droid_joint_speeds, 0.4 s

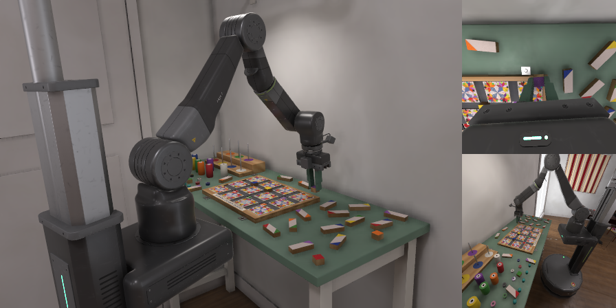R joints 5 52 81 -1 41 8, 611 -115 53, 9 -2 -100, -20 -98 0, 21. Torso joints 475. Base. Camera -456 -707 478, 72 65 -24, 66 -75 -6

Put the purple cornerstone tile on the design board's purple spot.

[-0.36, -0.18, 0.52, -0.11, -0.31, 0.61, 1.00, 0.000, 0.000, 0.000, 0.000]
